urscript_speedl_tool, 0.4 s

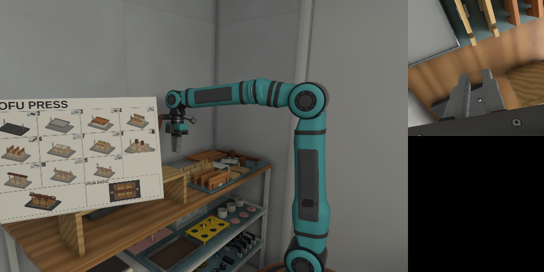R -123 329 1166, -3 99 -11, 68 -6 -73, 18. Base. Camera 489, 0 22 98, 100 -1 0

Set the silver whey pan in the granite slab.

speedl(in_tool([0.186, -0.066, 0.129, 0.08, 0.17, -0.19]), a=5)
rq_move(214)
set_base([0.000, 0.000, 0.000])
